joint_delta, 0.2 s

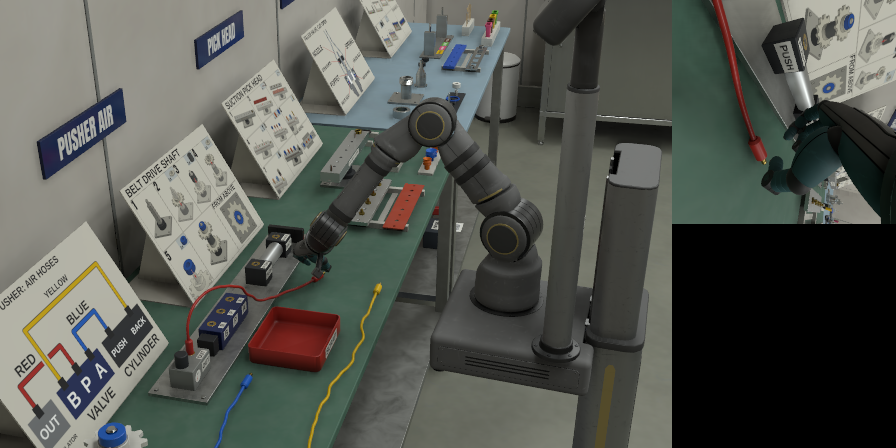R joints 10 34 20 113 90 -49 -96, 503 -70 34, -16 -52 -84, 96 -30 0, 15, tips 14 20 90, 14 59 91, 5 36 62. Torso joints 570. Camera -166 1662 1058, 30 -84 -44, -94 -33 -2

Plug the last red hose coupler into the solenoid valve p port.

R484547484494456493552501t500499501i501500500m500501500
